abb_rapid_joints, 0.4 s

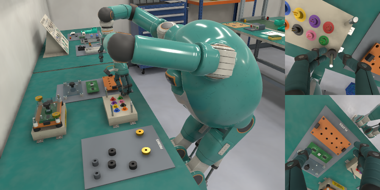R joints 105 99 -58 128 110 -95 -78, 390 -292 940, 0 0 -100, -71 71 0, 110, tips 0 -64 146, 12 63 147, -12 63 147. L joints 132 27 -86 102 -76 79 31, 370 -92 856, -2 3 -100, 35 -94 -3, 30, tips 0 24 146, 12 -22 147, -12 -23 147. Torso joints 364. Base. Camera 520 891 1347, -21 -86 -46, -96 26 -5
T_ROB_R: MoveAbsJ [105.3,99.0,-57.6,128.4,110.3,-94.6,-77.5], vmax, fine, tool0;
T_ROB_R: g_MoveTo 109.6;
T_ROB_R: Set_thumb [0.0,-64.0,145.6];
T_ROB_R: Set_index [11.5,62.8,147.0];
T_ROB_R: Set_middle [-11.5,62.8,147.0];
T_ROB_L: MoveAbsJ [131.9,27.0,-86.4,102.0,-76.2,79.4,31.3], vmax, fine, tool0;
T_ROB_L: g_MoveTo 29.6;
T_ROB_L: Set_thumb [0.0,24.0,145.6];
T_ROB_L: Set_index [11.5,-22.5,146.7];
T_ROB_L: Set_middle [-11.5,-22.9,146.6];
Set_torso [364.0];
Set_base [0.0,0.0,0.0];

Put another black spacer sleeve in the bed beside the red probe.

T_ROB_R: MoveAbsJ [105.4,98.9,-57.6,128.3,110.3,-94.6,-77.5], vmax, fine, tool0;
T_ROB_R: g_MoveTo 109.7;
T_ROB_R: Set_thumb [0.0,-63.9,145.8];
T_ROB_R: Set_index [11.5,63.0,147.0];
T_ROB_R: Set_middle [-11.5,63.0,147.0];
T_ROB_L: MoveAbsJ [136.1,31.7,-81.2,102.1,-70.2,85.3,28.0], vmax, fine, tool0;
T_ROB_L: g_MoveTo 30.3;
T_ROB_L: Set_index [11.5,-22.3,146.7];
